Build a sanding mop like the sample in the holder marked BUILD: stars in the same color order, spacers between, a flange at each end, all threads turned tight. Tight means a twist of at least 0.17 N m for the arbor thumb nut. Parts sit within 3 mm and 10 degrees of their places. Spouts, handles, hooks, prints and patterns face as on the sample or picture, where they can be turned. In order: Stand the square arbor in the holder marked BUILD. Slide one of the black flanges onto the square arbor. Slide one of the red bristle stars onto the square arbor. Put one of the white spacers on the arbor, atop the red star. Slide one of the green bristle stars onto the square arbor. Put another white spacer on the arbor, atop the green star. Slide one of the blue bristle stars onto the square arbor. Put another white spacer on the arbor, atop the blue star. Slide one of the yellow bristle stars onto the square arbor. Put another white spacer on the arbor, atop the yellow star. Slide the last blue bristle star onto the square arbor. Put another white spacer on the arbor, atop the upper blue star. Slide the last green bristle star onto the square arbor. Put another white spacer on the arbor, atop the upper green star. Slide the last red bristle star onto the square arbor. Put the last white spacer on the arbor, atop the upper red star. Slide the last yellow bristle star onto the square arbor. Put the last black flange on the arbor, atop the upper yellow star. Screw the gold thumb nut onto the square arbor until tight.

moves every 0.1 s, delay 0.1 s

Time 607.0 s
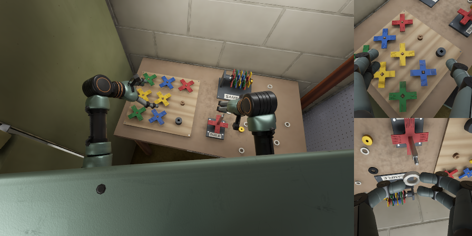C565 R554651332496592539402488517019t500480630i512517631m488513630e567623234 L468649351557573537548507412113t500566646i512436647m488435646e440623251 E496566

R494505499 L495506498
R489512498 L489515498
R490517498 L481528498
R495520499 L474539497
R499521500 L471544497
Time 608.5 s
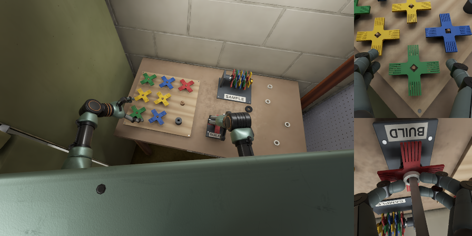C565 R551685332496592539402488517019t500480630i512517631m488513630e559623230 L444686349557573538548508413113t500566646i512436647m488435646e422621251 E496566

hold
L500500499
R500500499t500501500i500499500 L500505499
R500501499t500499500i500501500m500501500 L499510498
R500501499t500498500i500502500m500503500 L499513498499500500500
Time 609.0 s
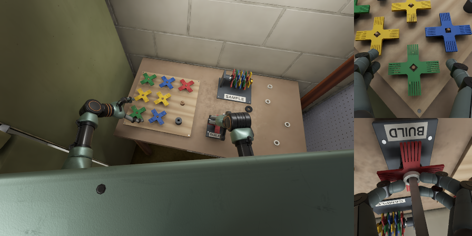C565 R551685332496592539402488517019t500480630i512517631m488513630e559623230 L444687349557573538548507413113t500566646i512436647m488435646e423621252 E496566

R500499499t500496500i500504500m500504500 L499512498t500496500i500504500m500505500
R500491499t500495500i500505500m500505500 L500508499t500488500i500512500m500512500
R501480499t500495499i500507499m500509500 L501502500m500512500
R501464499500503500500i500505499 Lt500491500i500511500m500512500
R501453499500507500500m500506500 Lt500504500i500499500m500502500
